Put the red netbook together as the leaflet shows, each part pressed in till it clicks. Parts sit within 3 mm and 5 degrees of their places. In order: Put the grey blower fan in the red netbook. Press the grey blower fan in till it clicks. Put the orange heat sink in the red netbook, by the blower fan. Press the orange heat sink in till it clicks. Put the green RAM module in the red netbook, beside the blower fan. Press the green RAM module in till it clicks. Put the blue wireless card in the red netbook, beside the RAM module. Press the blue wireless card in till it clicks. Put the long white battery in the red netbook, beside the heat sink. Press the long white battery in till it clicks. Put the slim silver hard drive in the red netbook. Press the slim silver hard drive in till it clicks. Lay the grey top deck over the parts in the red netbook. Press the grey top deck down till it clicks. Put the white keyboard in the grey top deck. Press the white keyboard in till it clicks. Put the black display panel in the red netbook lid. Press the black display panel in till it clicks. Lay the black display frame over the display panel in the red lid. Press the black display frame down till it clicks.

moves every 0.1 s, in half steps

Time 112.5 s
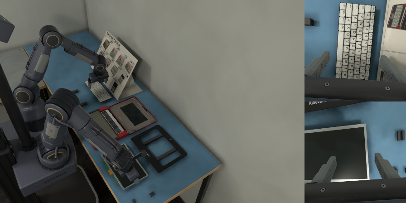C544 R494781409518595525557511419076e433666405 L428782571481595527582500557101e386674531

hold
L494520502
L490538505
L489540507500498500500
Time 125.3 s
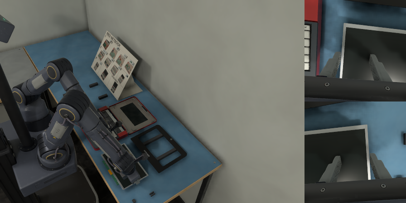C544 R496790411519595524557509418057e442669408 L470790447529595510557491418057e407687484

hold
hold
R493480508 L500478494
R493464508 L500462496
R493458514502500500500 L500456502
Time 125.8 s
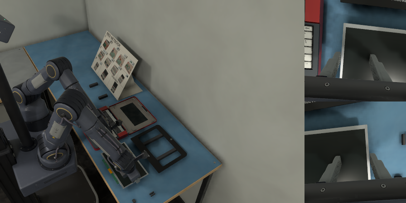C544 R496786411519595524557509418057e439668408 L470787448529595510557491418057e405686485

R494462524 L501460510
R496466546 L504464532
R499468568 L504466554
R498472584 L504470573
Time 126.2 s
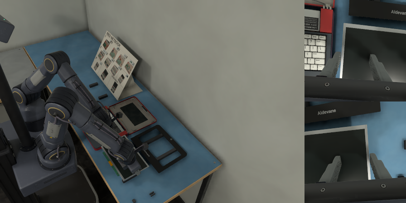C544 R497779419519595524556509418057e432665407 L471780455529595510557491418057e403681491

R497476590 L506474579
R497482594 L506480581
R499486592 L506484581
R499490594 L506488583
